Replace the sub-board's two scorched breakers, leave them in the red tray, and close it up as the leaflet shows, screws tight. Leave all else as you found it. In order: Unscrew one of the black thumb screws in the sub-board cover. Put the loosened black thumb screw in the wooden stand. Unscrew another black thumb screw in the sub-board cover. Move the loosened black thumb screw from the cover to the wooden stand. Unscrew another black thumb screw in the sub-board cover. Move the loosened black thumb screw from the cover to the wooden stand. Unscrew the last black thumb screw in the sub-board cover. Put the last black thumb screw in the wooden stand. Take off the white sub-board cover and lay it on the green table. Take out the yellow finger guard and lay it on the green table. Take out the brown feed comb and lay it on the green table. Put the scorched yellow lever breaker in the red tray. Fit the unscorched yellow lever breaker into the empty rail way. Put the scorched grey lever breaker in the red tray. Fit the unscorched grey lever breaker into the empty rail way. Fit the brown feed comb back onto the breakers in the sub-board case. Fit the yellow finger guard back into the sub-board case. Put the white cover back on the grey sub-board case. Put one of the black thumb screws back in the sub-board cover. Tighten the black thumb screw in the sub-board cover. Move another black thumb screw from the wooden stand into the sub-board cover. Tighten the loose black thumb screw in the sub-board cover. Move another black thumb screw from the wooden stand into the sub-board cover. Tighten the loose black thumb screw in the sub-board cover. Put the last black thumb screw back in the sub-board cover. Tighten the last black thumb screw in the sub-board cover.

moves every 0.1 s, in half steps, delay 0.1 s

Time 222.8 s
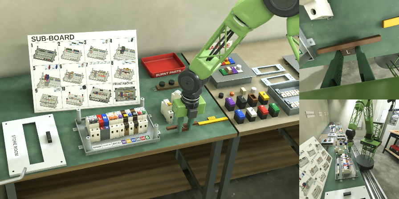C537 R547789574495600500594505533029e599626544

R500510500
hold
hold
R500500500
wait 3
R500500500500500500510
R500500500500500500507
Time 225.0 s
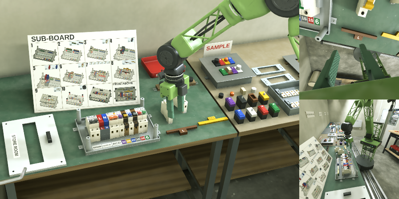C537 R534763573517597485558503582047e597626541

R411482505492450480505
R410486507494450480500
R410486508496450481500
R410486510498452481500
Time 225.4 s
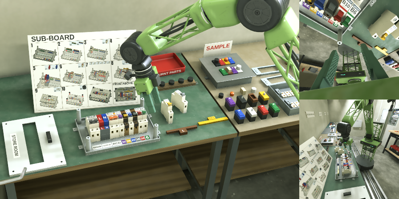C537 R517759574534593489527502596052e583636540

R411490513500450482504
R422508511504446480500
R436530512507446479500
R461544510506458483500
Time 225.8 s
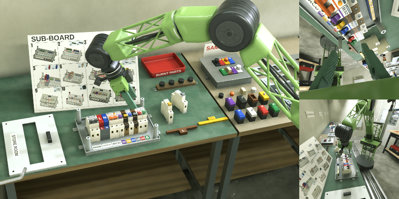C537 R496758577550586508484501599056e561656536

R484546507504474491500
R497526503
R500510500
R500502498500498500500
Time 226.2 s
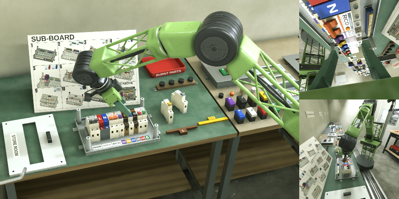C537 R493765578553583518468500595056e557660534

R500500500
hold
hold
hold
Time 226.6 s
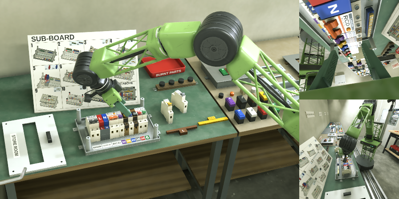C537 R493765578553583519467500594056e557660534

R500514500
R500526500
R500530502
R500524500
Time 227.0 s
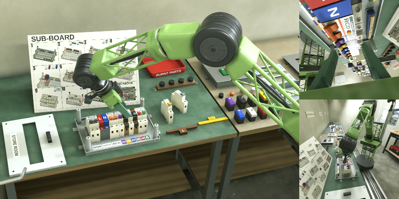C537 R493768578553583519467500594056e556661534

R500514500
hold
hold
R500500500500500500493
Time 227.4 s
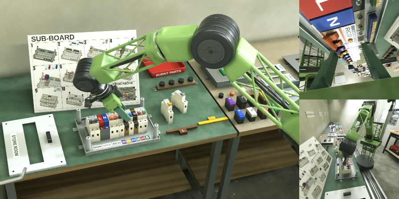C537 R493771578553583519467500594056e555662535

R500500500
hold
hold
R500500500500500500497
